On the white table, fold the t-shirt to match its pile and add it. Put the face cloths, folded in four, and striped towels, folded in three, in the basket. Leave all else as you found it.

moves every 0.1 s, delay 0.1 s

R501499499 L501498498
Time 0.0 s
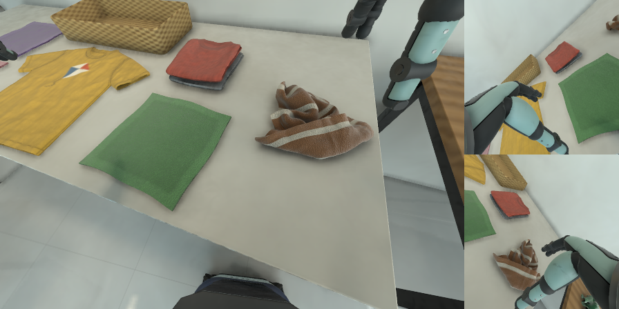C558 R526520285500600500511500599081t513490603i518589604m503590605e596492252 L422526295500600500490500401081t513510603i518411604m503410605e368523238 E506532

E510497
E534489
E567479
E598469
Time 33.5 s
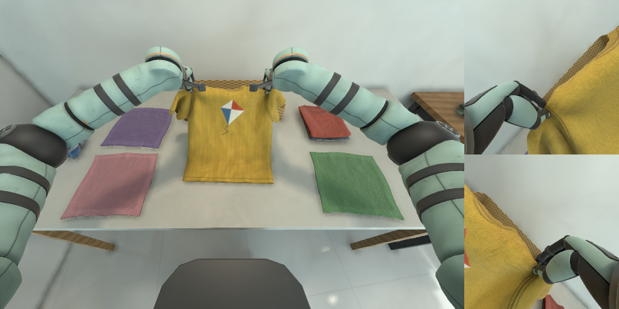C553 R528581380501596529501471596000t514538602i519546605m504545604e587560299 L464581380500596529499529404000t515461602i518450605m502458603e406560298 E500545

R501469503505500500500 L500470503505500500500e502486503
R501470504505500500500 L500470503505500500500
R500470505505500500500 L500470504505500500500
R500470505505500500500 L500471505505500499500
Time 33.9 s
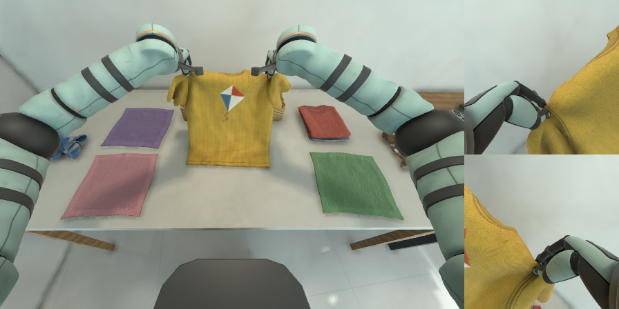C553 R528568382501593536501464593000t514538602i519546605m504545604e586554300 L464568383500593536499536407000t515461602i518450605m502458603e407554299 E500545

R500470506505500500500 L500471506505500499500
R501471506505500500500 L500471506505500500500
R500470506505500500500 L501471506505500500500t506463470
R500471506505500500500 L500471506506500500500
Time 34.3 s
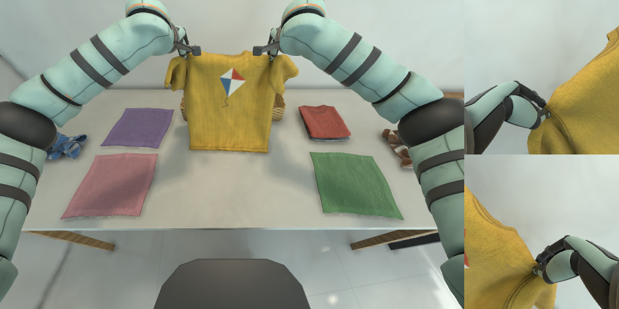C553 R529557385500591542501458591000t514538602i519546605m504545604e585550301 L464557386501591542500542409000t515461602i518450605m502458603e408551300 E500545

R500471507505500500500 L500471507506500500500
R500471508506500500500 L500472509506500500500
R500472510506500500500 L500472510506500500500i498534479
R500473511506500500500 L500472510506500500500
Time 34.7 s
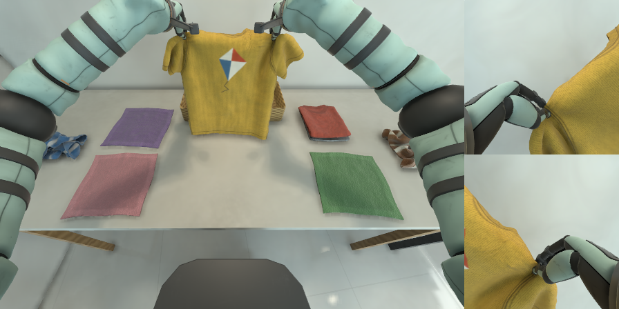C553 R528543390500587550501450587000t514538602i519546605m504545604e581544303 L464544391501586551500551414000t516460602i518449606m503459602e412545302 E500545

R501476510505500500500 L500475510505500500500
R501479508505500500500 L500478509504500500500t505463470
R500483506504500500500 L500483506504500500500e507491502
R500488504503500500500 L500488503503500500500
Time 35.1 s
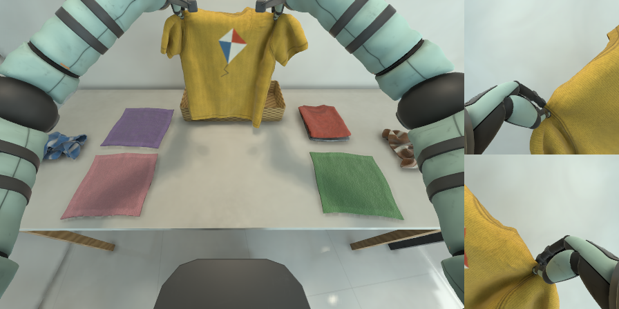C553 R529535395501583555501445583000t514538602i519546605m504545604e579541303 L464535395501583555499555417000t516460602i518449606m503459602e415542303 E500545

R500493501 L500493501m502511494
hold
Lt505463469
Lm501511493
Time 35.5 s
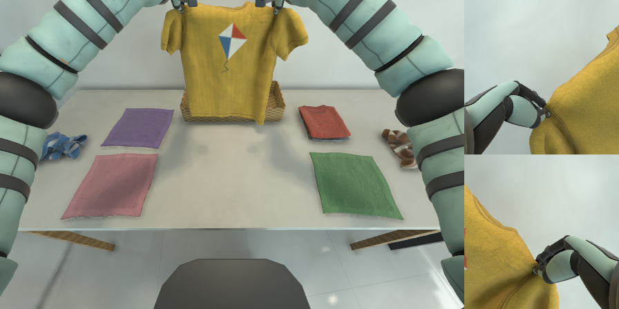C553 R528533396501582557500443582000t514538602i519546605m504545604e578540303 L464533397501582557499557418000t516460602i518449606m503459603e415540303 E500545

hold
hold
hold
L500499498
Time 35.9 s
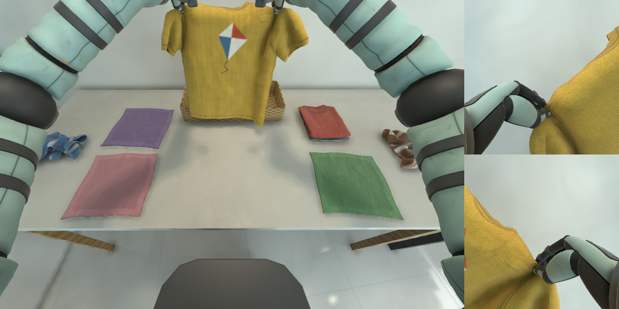C553 R529533396501582557500443582000t514538602i519546605m504545604e578540303 L464533396501582557499557418000t516460602i518449606m504458603e415540303 E500545

hold
hold
Lt505462469
Li497534479
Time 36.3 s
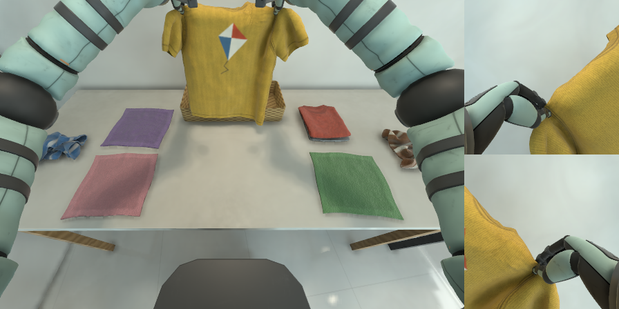C553 R529533396501582557500443582000t514538602i519546605m504545604e578540303 L464534396501582557499557418000t516460602i518450606m504458603e415540303 E500545

hold
hold
hold
hold
hold
